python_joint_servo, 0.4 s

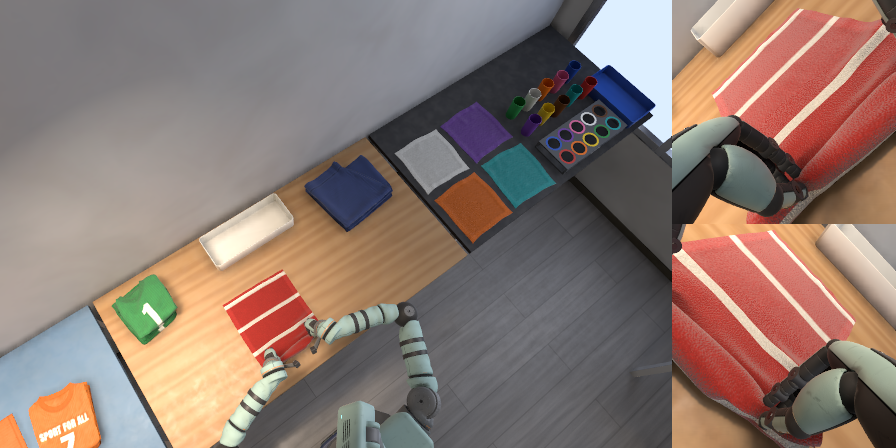R joints 96 56 -58 107 102 -105 104, 582 -89 827, -21 9 -97, 98 4 -21, 3, tips 12 27 106, 19 40 105, 3 44 106. L joints 100 55 -61 106 102 -101 101, 582 75 831, -22 -8 -97, -97 10 21, 2, tips 14 -30 104, 18 -45 105, 3 -42 105. Torso joints 80. Base. Camera 329 121 2662, 28 -28 -92, -62 -79 5
right.servo_j([1.682, 0.973, -1.009, 1.876, 1.777, -1.827, 1.822])
right.gripper.move(0.003)
right.move_thumb(0.012, 0.027, 0.106)
right.move_index(0.019, 0.040, 0.105)
right.move_middle(0.003, 0.044, 0.106)
left.servo_j([1.742, 0.958, -1.068, 1.851, 1.785, -1.761, 1.761])
left.gripper.move(0.002)
left.move_thumb(0.014, -0.030, 0.104)
left.move_index(0.018, -0.045, 0.105)
left.move_middle(0.003, -0.042, 0.105)
torso.move(0.080)
base.move(0.000, 0.000, 0.000)

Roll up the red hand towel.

right.servo_j([1.735, 0.900, -1.035, 1.627, 2.004, -1.893, 1.685])
right.gripper.move(0.000)
right.move_thumb(0.014, 0.041, 0.101)
right.move_index(0.017, 0.034, 0.102)
right.move_middle(0.004, 0.038, 0.103)
left.servo_j([1.789, 0.878, -1.093, 1.596, 2.019, -1.835, 1.619])
left.gripper.move(0.001)
left.move_thumb(0.014, -0.039, 0.101)
left.move_index(0.017, -0.040, 0.103)
left.move_middle(0.004, -0.039, 0.104)
